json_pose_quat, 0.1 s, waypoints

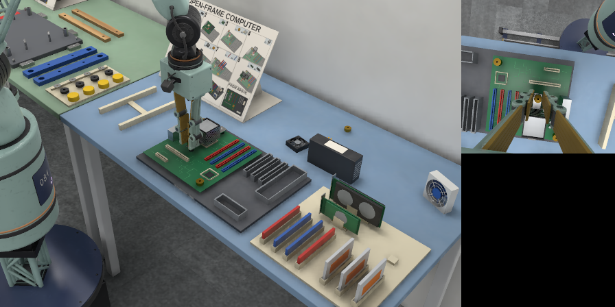R 576 7 850, 0 0 -100, -72 70 0, 26. Base. Camera 700 -1223 1744, 0 79 -61, 100 1 1
{"arm": {"position": [0.576, 0.007, 0.850], "rotation": [0.002, 0.389, -0.921, 0.001], "gripper": 0.026}, "base": [0.000, 0.000, 0.000]}

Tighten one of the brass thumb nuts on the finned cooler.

{"arm": {"position": [0.576, 0.006, 0.851], "rotation": [0.002, 0.394, -0.919, 0.001]}}
